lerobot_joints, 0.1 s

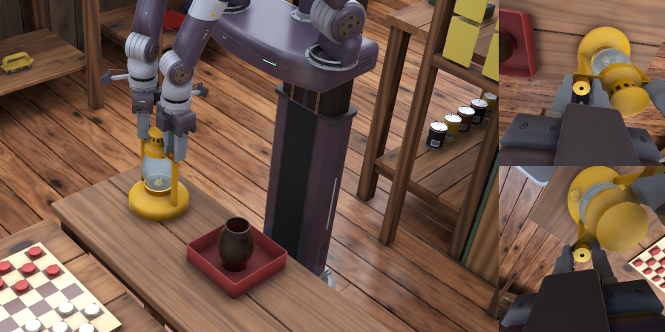R joints -18 41 22 95 1 23 -123, 440 -64 996, 0 1 -100, 64 77 0, 31. L joints -19 34 36 84 0 26 15, 442 59 998, 0 0 -100, -7 -100 0, 30. Torso joints 871. Base. Camera 1351 1140 1983, -60 -55 -58, -71 70 8
{"right_j1.pos": -18.1, "right_j2.pos": 40.7, "right_j3.pos": 21.9, "right_j4.pos": 94.6, "right_j5.pos": 0.8, "right_j6.pos": 22.6, "right_j7.pos": -122.6, "right_grip.pos": 33, "left_j1.pos": -18.9, "left_j2.pos": 33.6, "left_j3.pos": 36.0, "left_j4.pos": 83.8, "left_j5.pos": -0.4, "left_j6.pos": 26.3, "left_j7.pos": 15.0, "left_grip.pos": 32, "t1.pos": 871.2, "forward.pos": 0.0, "left.pos": 0.0, "turn_left.pos": 0.0}

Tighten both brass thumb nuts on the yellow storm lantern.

{"right_j1.pos": -18.1, "right_j2.pos": 40.7, "right_j3.pos": 22.1, "right_j4.pos": 94.3, "right_j5.pos": 0.6, "right_j6.pos": 23.0, "right_j7.pos": -144.6, "right_grip.pos": 33, "left_j1.pos": -18.8, "left_j2.pos": 33.7, "left_j3.pos": 36.0, "left_j4.pos": 83.8, "left_j5.pos": 0.1, "left_j6.pos": 26.1, "left_j7.pos": 36.9, "left_grip.pos": 32, "t1.pos": 871.2, "forward.pos": 0.2, "left.pos": -0.1, "turn_left.pos": 0.0}
